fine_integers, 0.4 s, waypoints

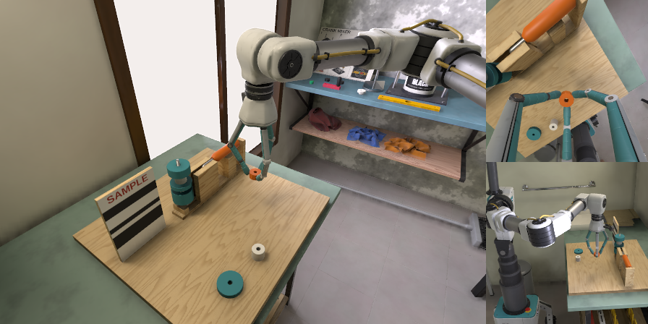R 553 -200 141, -1 0 -100, -89 -46 1, 26, tips 0 -20 198, 16 9 199, -17 10 198. Base. Camera 246 249 554, 50 -65 -57, -79 -62 1
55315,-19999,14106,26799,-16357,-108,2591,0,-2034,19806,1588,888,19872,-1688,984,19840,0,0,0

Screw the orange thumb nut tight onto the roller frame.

64528,-10623,20771,28184,-13912,-89,1177,0,-994,19493,77,-73,19278,-183,130,19290,5,-15,2
